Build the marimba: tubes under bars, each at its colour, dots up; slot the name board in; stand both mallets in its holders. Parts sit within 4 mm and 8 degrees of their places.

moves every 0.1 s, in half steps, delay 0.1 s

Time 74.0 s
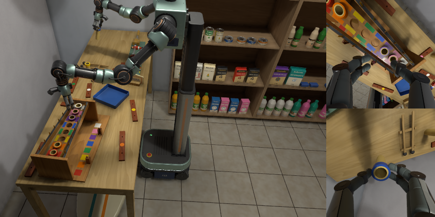C542 R378742757481598509463502407034t500474645i512525647m488524647e464696726 L381743517500600499445500583044t500531645i512470646m488469647e458699533

R503498499
hold
L503498499 B500500504
B498502513
B495505526
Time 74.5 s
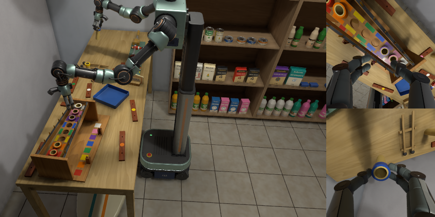C542 R378742757481598509463502407034t500474645i512525647m488524647e463696725 L381743517500600499445500583044t500531645i512470646m488469647e458699533

B491508539
B489510550
B487511559
L505498496500500500500 B485513568
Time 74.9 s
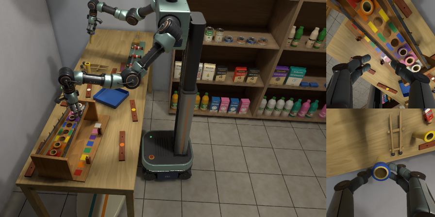C542 R367742736481598507474502403034t500474645i512525647m488524647e456696715 L397743498500600499436501577044t500531645i512470646m488469647e472699522

B484513571
B484513573
B484513574
B485513569
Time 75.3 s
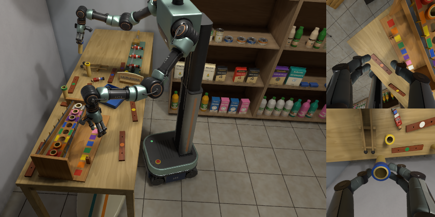C542 R355742698479598504493502400034t500474645i512525647m488524647e446696690 L429743469501600499423501563044t500531645i512470646m488469647e502699506

B486512565
B488510556
L503498504 B491508545
B493507533
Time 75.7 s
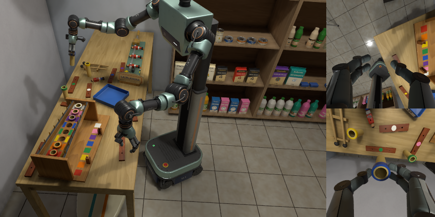C542 R351741651479598499515502401034t500474645i512525647m488524647e441696667 L474743444500600500410500544044t500531645i512470646m488469647e532699498

B496504520
B499501509
B503499510
B506498521
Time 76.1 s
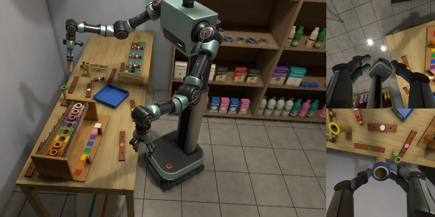C542 R352741636479598498522502402034t500474645i512525647m488524647e440696658 L489743439500600500407500538044t500531645i512470646m488469647e543699496

B509497535
B512496548
B515495558
B517495567
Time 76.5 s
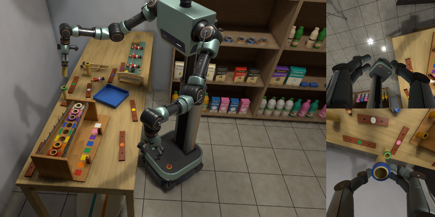C542 R346742617480598495531502405034t500474645i512525647m488524647e432696647 L502742434501600499404501529044t500531645i512470646m488469647e550699495

B518495572
B518494574
B518494574
B517495569
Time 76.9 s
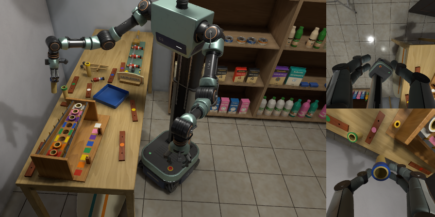C542 R343742569481598491551502414034t500474645i512525647m488524647e420696618 L534743424501600500400501508044t500531645i512470646m488469647e568699495

B516495564
B515495558
B512496548
B508497534
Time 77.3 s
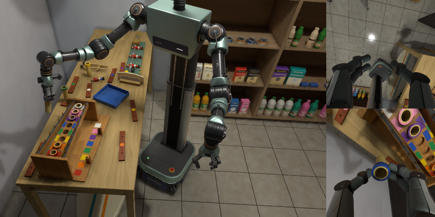C542 R349742527483598488567502426034t500474645i512525647m488524647e415696589 L565743422501600500401501488044t500531645i512470646m488469647e585699498

B505498521
B502499509
hold
hold
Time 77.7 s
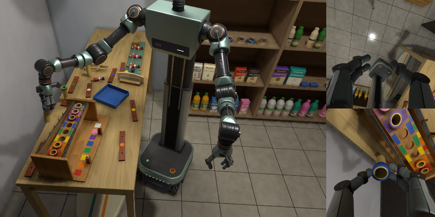C542 R353742511484598487572502431034t500474645i512525647m488524647e415696579 L576743423501600500402501481044t500531645i512470646m488469647e590699500

hold
hold
R503496499
R511484501501502498500
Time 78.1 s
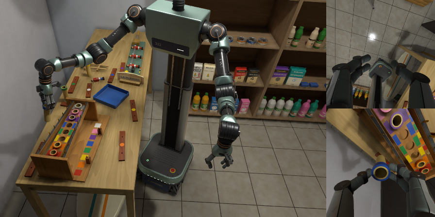C542 R353742512484598486572502431034t500474645i512525647m488524647e415696579 L576743423501600500402501481044t500531645i512470646m488469647e590699500

R522470501503504499500
R538456497505506496500
R550450495506508492500
R564462491508510489500
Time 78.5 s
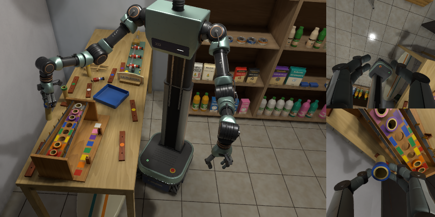C542 R357737511486598489570502429034t500474645i512525647m488524647e415696578 L576743423501600500402501481044t500531645i512470646m488469647e590699500

R575486488509508482500
R572510488509508482500
R563528493509508487500
R544544498506508492500
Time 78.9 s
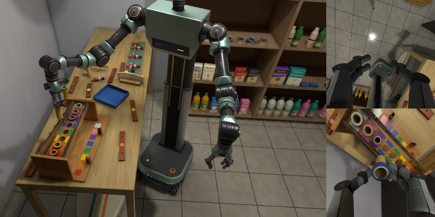C542 R370732509494600495566500425034t500474645i512525647m488524647e419697574 L576743423501600500402501481044t500531645i512470646m488469647e590699500

R529550502506506494500
R514544503
R504528502
R501512503
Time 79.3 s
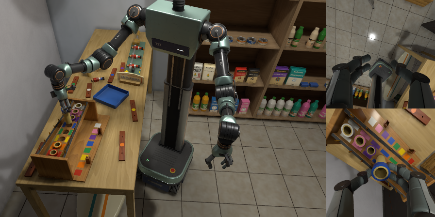C542 R379743508500600500562500422034t500474645i512525647m488524647e423701572 L576743423501600500402501481044t500531645i512470646m488469647e590699500

hold
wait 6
R503498504
hold
hold
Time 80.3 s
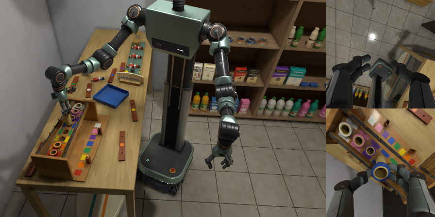C542 R379745508500600500562500422034t500474645i512525647m488524647e424701573 L576743423501600500402501481044t500531645i512470646m488469647e590699500

hold
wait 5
R498504504
R496512503499500502500
R498516504
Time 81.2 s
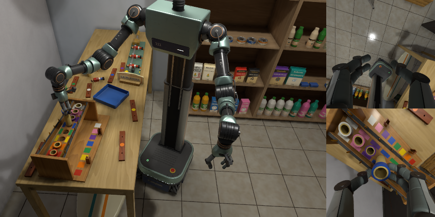C542 R378746508500600500562500422034t500474645i512525647m488524647e424701573 L576743423501600500402501481044t500531645i512470646m488469647e590699500

R501518503
R501522503
R503528504
R503546504
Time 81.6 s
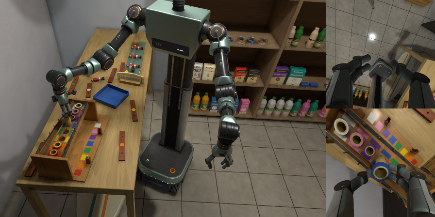C542 R378751508499600500562500422034t500474645i512525647m488524647e424702573 L576743423501600500402501481044t500531645i512470646m488469647e590699500

R501562503
R501566503
R501564503
R501548503
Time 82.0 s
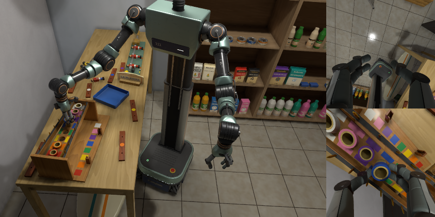C542 R378765508500600500562500422034t500474645i512525647m488524647e426703573 L576743423501600500402501481044t500531645i512470646m488469647e590699500

R501532503t500509498i500494499m500493499
R501514503t500503499i500498499m500498499
R501504503t500499500i500501500m500501500
Rt500498500i500502500m500502500
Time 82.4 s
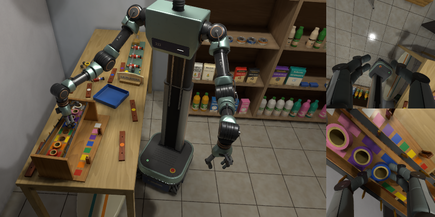C542 R378771508499600500562500422035t500473645i512525647m488525647e427703572 L576743423501600500402501481044t500531645i512470646m488469647e590699500

Rt500497500i500503500m500503500
Rt500497500i500504500m500504500
Ri500504500m500504500
Rt500499500m500504500
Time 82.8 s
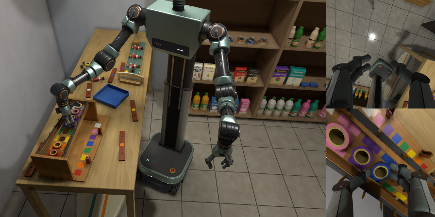C542 R378771508499600500562500422041t500470645i512528646m488527646e427703572 L576743423501600500402501481044t500531645i512470646m488469647e590699500

R504496502i500503500
R504480502i500503500m500503500
R503460504i500501500m500501500
R502440505
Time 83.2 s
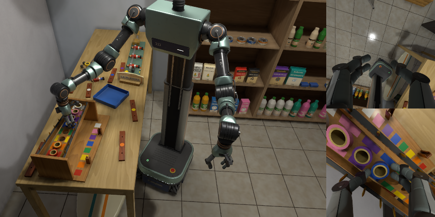C542 R378769508499600500562500422044t500469645i512531646m488531646e427703572 L576743423501600500402501481044t500531645i512470646m488469647e590699500

R500434513501502498500t500495500i500504500m500504500
R492446536502506496500
R481462565501512494500
R471478593500516491500
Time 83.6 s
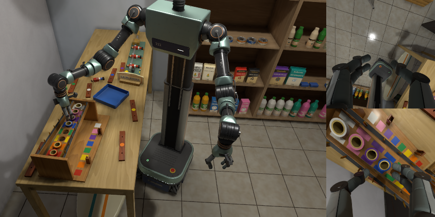C542 R377757513501600500560500420051t500465645i512534646m488533646e425704576 L576743423501600500402501481044t500531645i512470646m488469647e590699500

R463488616501520489500
R458496625501520489500
R457502624500520491500
R457506624502522492500
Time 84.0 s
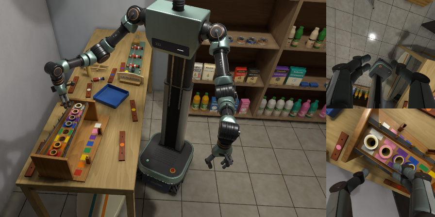C542 R369755537508600500548497412053t500465645i512535646m488534646e415705596 L576743423501600500402501481044t500531645i512470646m488469647e590699500

R457508620502524492500
R456512617503526495500
R456516617505528498500
R455524619505532503500
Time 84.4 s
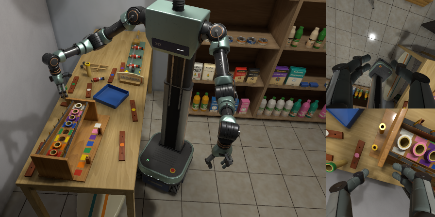C542 R359758563512599500530497405053t500465645i512535646m488534646e407698619 L576743423501600500402501481044t500531645i512470646m488469647e590699500

R455530614504534505500
R455538614503536506500
R457542611502536510500
R460544610501538512500
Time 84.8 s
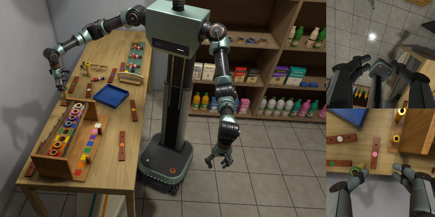C542 R349765588509600501505500400053t500465645i512535646m488534646e404688634 L576743423501600500402501481044t500531645i512470646m488469647e590699500

R463540603501536512500
R470534582500528509500
R481530558501520507500
R492530532502512505500
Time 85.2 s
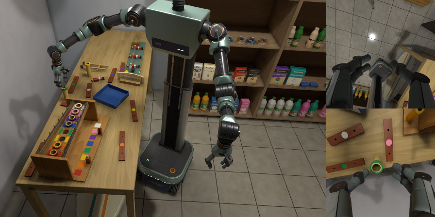C542 R341774608502600499480500402053t500465645i512535646m488534646e405683642 L576743423501600500402501481044t500531645i512470646m488469647e590699500

R499526511
R502514501500500500500
hold
hold
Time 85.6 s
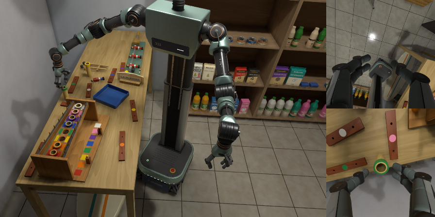C542 R340779610500600500477500403053t500465645i512535646m488534646e406687640 L576743423501600500402501481044t500531645i512470646m488469647e590699500

hold
hold
hold
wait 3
R504496500
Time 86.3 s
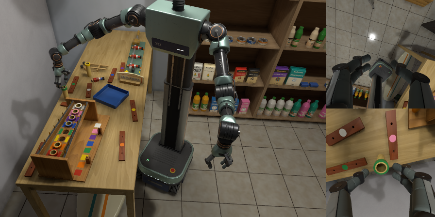C542 R340779610500600500477500403053t500465645i512535646m488534646e406688640 L576743423501600500402501481044t500531645i512470646m488469647e590699500

hold
hold
hold
R501514503
R500530504t500504500i500496500m500496500
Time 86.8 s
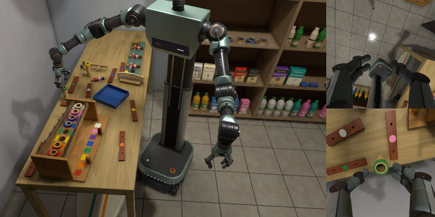C542 R340779610500600500477500403053t500465645i512535646m488534646e406687640 L576743423501600500402501481044t500531645i512470646m488469647e590699500

R501532503t500505500i500495500m500495500
R502524501501502503500t500505500
R502514501t500505500i500495500m500495500
R502504501t500505500i500495500m500495500
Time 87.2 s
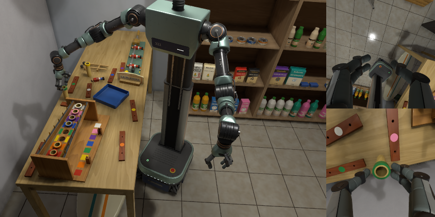C542 R340786610500600500477500403045t500469645i512531646m488531646e407693635 L576743423501600500402501481044t500531645i512470646m488469647e590699500

Rt500505500i500495500m500495500
Rt500505500i500495500m500495500
R504498502t500499500i500501500m500495500
Rt500503499i500498499m500498499
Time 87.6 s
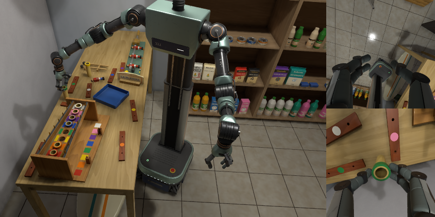C542 R339786610499600500476500403036t500473646i512527647m488526647e408693635 L576743423501600500402501481044t500531645i512470646m488469647e590699500

Rt500508498i500495499m500496499
Rt500511497i500493498m500495498
R502496501t500508498i500495499m500495499
R504484500501498498500t500508498i500494499m500494499
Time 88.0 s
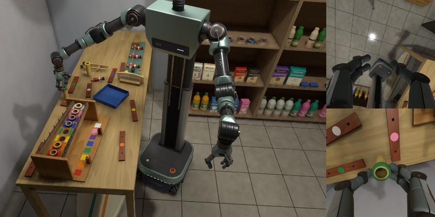C542 R339786610499600500476500403035t500474645i512526646m488525646e408693635 L576743423501600500402501481044t500531645i512470646m488469647e590699500

R504470497
R501462485
R502460467i500493499
R504462454t500509497m500493498
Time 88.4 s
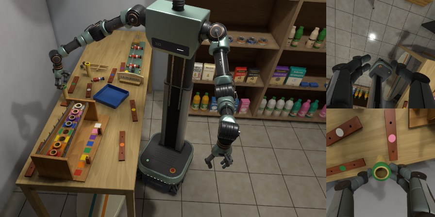C542 R339782609500600501477501403035t500474645i512526646m488525647e407691637 L576743423501600500402501481044t500531645i512470646m488469647e590699500

R502464449t500510497i500492498m500492498
R503472461t500511497
R502482474498500499500i500491498m500491498
R503490490
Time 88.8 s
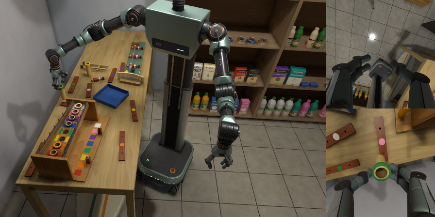C542 R340775598500600501477501403034t500475645i512526647m488525647e406690635 L576743423501600500402501481044t500531645i512470646m488469647e590699500

R503494499
hold
hold
B500500501
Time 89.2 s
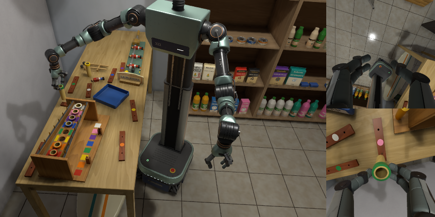C542 R340774597501600500477500403034t500474645i512526647m488525647e405690634 L576743423501600500402501481044t500531645i512470646m488469647e590699500

B503504511
B508510528
B511514541
B511514542
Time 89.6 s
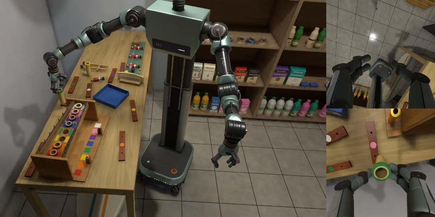C542 R341775585501600499483500402034t500474645i512526647m488525647e405690627 L586742424501600500403501475044t500531645i512470646m488469647e595699500

B509511533
B505506516
hold
hold
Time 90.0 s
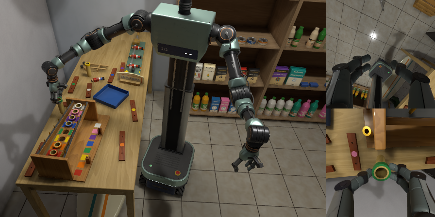C542 R348773562500600501490501400034t500474645i512526647m488525647e407690609 L605744421500600501405500468044t500531645i512470646m488469647e608699501

hold
hold
hold
R508494493
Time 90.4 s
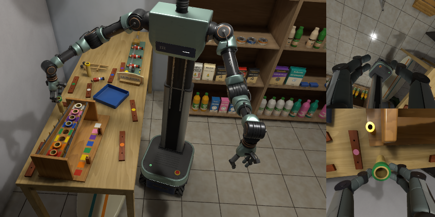C542 R345774566501600500490500400034t500474645i512526647m488525647e406690610 L602742424501600500405501468044t500531645i512470646m488469647e607699501

hold
hold
hold
R504484493501502498500
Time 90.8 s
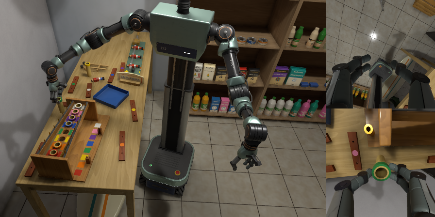C542 R346774564501600500490500400034t500474645i512526647m488525647e407690610 L603743423501600500405501468044t500531645i512470646m488469647e607699501

R510464476502504496500
R518440458502506496500
R525422445503508495500
R527408437503512495500
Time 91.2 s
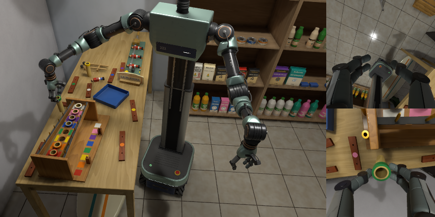C542 R348768560503600501488501401034t500474645i512526647m488525647e405688609 L603743423501600500405501468044t500531645i512470646m488469647e607699501

R526402434504514497500
R526400434503514499500
R525404432502516501500
R528412426500520504500
